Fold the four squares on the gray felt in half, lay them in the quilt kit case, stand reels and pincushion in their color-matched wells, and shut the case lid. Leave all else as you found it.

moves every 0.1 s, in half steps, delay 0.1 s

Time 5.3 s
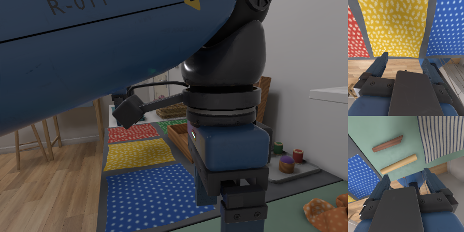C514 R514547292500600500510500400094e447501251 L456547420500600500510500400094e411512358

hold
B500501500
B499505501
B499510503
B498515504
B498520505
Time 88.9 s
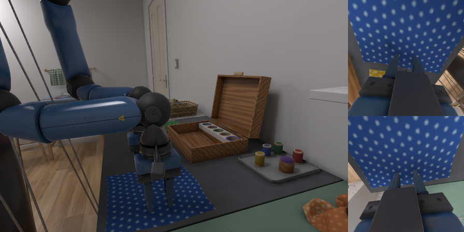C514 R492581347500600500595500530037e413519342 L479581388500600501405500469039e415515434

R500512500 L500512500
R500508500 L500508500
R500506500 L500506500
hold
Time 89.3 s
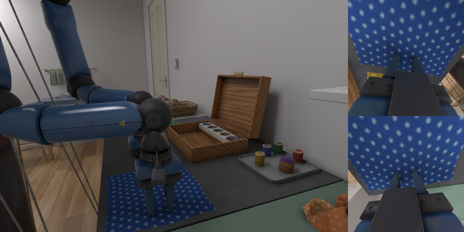C514 R492584347500600500595500530037e413519342 L479584388500600501405500469039e415515434

L500502500500500500497
L500502500500500500496
L500502500500500500509
hold
hold
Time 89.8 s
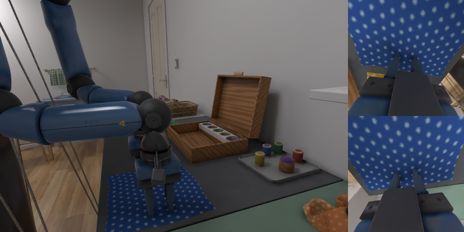C514 R492584347500600500595500530037e413519342 L479584388500600500405500470036e415515434

hold
hold
hold
R498502501500500500494 L500502500500500500492
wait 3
R500502500
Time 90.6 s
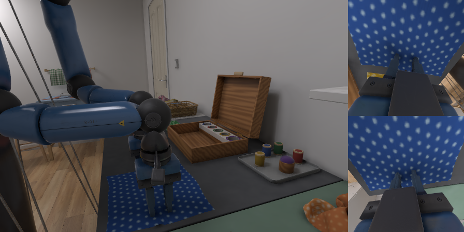C514 R492584347500600500595500530031e413519342 L479584388500600500405500470031e416515434

hold
R500502500500500500493 L500502500500500500493
hold
hold
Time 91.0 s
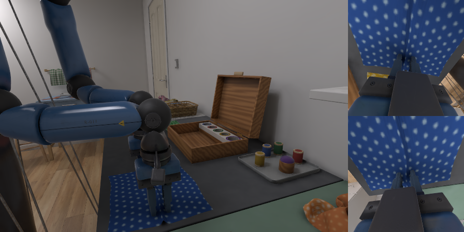C514 R492584347500600500595500530024e413519342 L479584388500600500405500470023e416515434

hold
R500502500500500500493 L500502500500500500493
hold
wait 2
R500502500500500500493 L500502500500500500493
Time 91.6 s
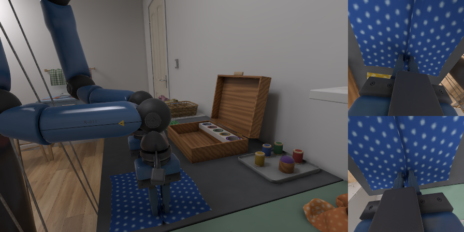C514 R492584347500600500595500530017e413519342 L479584388500600500405500470017e415515434

hold
hold
hold
R500502500500500500495 L499502503500500500495
R500502500500500500495 L499502503500500500495
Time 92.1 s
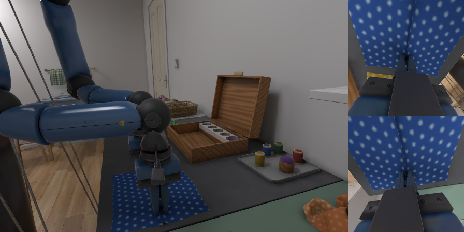C514 R492584347500600500595500530010e413519342 L479584388500600500405500470009e415515434

L500502500
hold
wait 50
R501494502502500499500 L501492502502500499500
R503482501 L504482502
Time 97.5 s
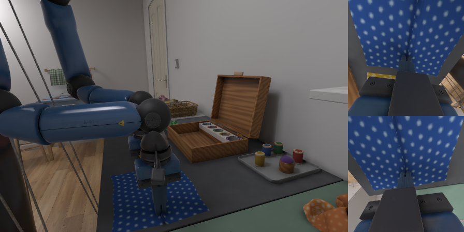C514 R492584347500600500595500530002e413519342 L479584388500600500405500470002e415515434

R505472501501500497500 L505474501501500497500
R505468501501500495500 L505468501501500495500
R505466501501500495500 L504466502501500495500
R506464503501500495500 L506464503502500496500
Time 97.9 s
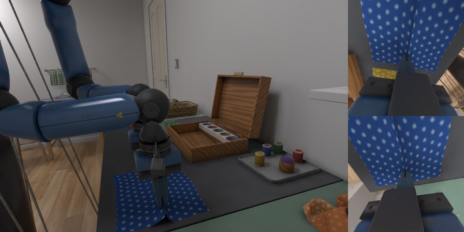C514 R493578348503600501595497530002e412519342 L481578388503600501405503470002e415516435

R509464504501500495500 L508464502502500496500
R511464503502500496500 L511464503501500495500
R514462504502500496500 L515464505501500495500
R517460506501500495500 L517460506501500495500
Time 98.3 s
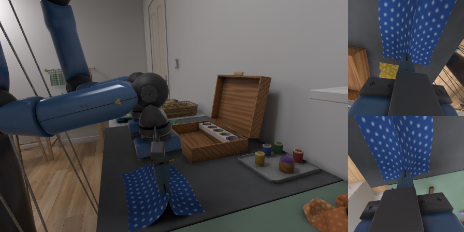C514 R496570348507600503595493530002e412519342 L483570389507600502405507470002e415516435

R523458508500500493500 L523458508503500494500
R528456509502500492500 L528456509502500492500
R532458511503500494500 L532458511502500492500
R535462512503500494500 L535460512503500494500
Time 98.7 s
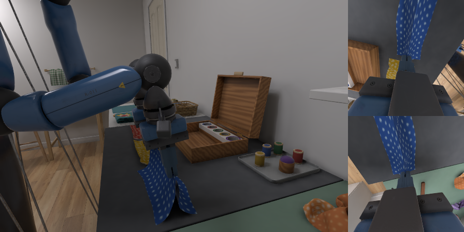C514 R501560350512599504595487530002e415519342 L488560391512599504405513470002e416515434

R535468512501500495500 L535466512503500494500
R534472510501500495500 L534472510501500495500
R536478509501500495500 L534480510501500495500
R537482511501500495500 L537484511502500496500
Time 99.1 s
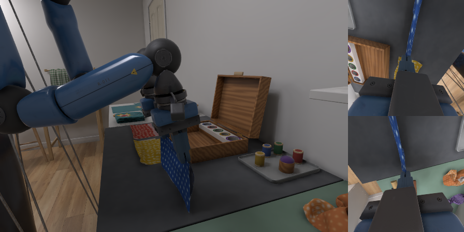C514 R509553353517598506594483530002e422518343 L496553393517598505406517470002e420514433

R538486513501500495500 L540486514502500496500
R540488514 L540488514501500495500
R539490512502500496500 L538490513501500495500
R535490512 L535490512
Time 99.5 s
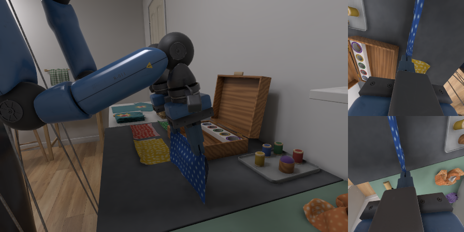C514 R518551355520598506593479529002e429517344 L505551396520598506407521470002e425512431

R526494508501500497500 L526492508501500497500
R516496504 L515496505
R504500502 L504502502
R497504499 L497504499
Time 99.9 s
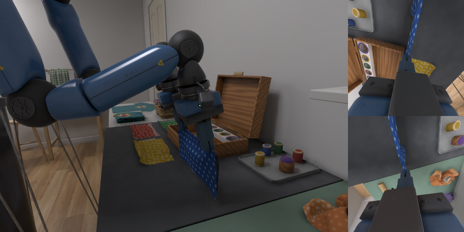C514 R523549357521597507593478529002e434516344 L510549397521597507407522471002e429511431

R492510498 L492510498
R488516495 L489516497
R485520495 L485520495
R485520495498500501500 L485520495499500503500
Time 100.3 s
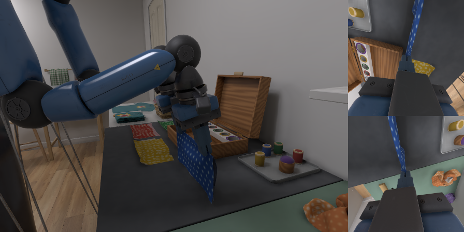C514 R521552356521597507593478529002e432516344 L508552397521597507407523471002e428511431

R484522496 L484522496
R483522494499500503500 L483522494
R480522493 L480522493499500503500
R477524492499500503500 L477524492
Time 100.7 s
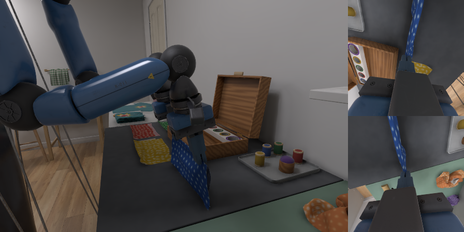C514 R517557355520598506593479530002e428517344 L504557396520598507407521471002e425512432

R474526492498500504500 L472526491498500504500
R471526489499500505500 L469526490499500505500
R469528490499500505500 L469528490499500505500
R469528490499500505500 L472528491499500505500
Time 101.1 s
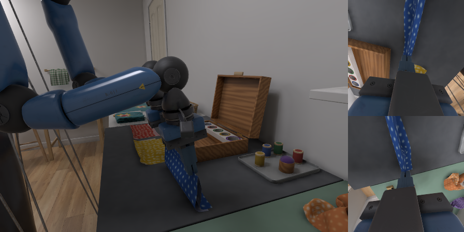C514 R511563353517598506594483530002e424518343 L498563394517598506406518470002e422513433

R470528492499500505500 L472528491499500505500
R474528492499500505500 L472528491499500505500
R473530490499500505500 L472528491497500506500
R472528491499500505500 L474528492497500506500
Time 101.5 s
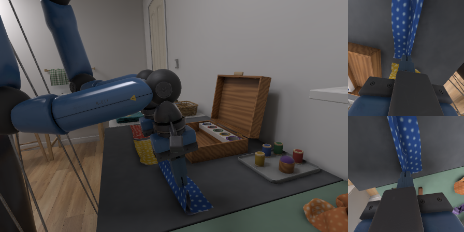C514 R505570351512599504594487530002e419518343 L492570392512599504406513470002e419514433

R474526492499500505500 L475528493499500505500
R477526492497500506500 L475526493499500505500
R478524494 L477524492499500505500
R478524494498500504500 L478524494499500505500
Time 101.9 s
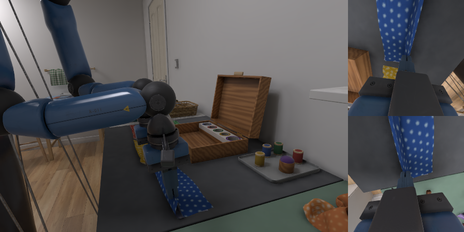C514 R499576349508600503595492530002e415519342 L486576390508600503405508470002e417515434

R479522491499500505500 L480522493498500504500
R480520493499500505500 L480520493498500504500
R484518496498500504500 L484516496499500505500
R489512497499500503500 L489512497
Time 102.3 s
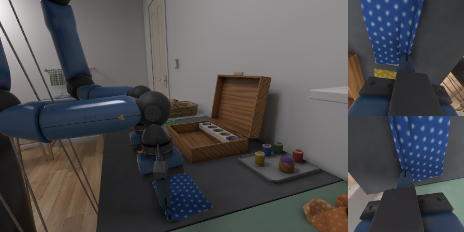C514 R495581348504600502595495530002e413519342 L482581389504600502405505470002e415515435

R495506499 L495508499
L497502499
hold
hold
R504490500 L505490501
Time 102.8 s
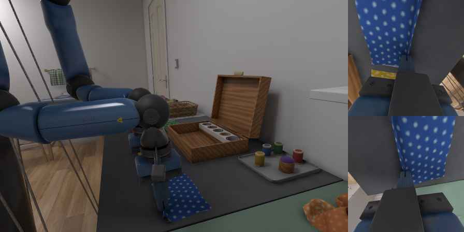C514 R494582348504600502595496530002e412519342 L481582388504600502405504470002e415516435

R511478503501500497500 L514478504501500497500
R519468505 L519468505
R523464508500500496500 L520462507501500495500
R523460508501500495500 L523460508501500495500
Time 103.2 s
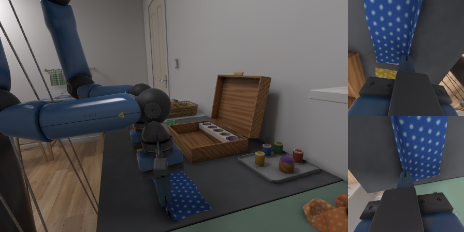C514 R496578348505600502595495530002e413519342 L483578389505600502405505470002e416515434

R524458509501500495500 L524458509501500495500
R527454510501500495500 L527454510501500495500
R530450512503500494500 L530452512503500494500
R532446516503500494500 L535446517503500494500
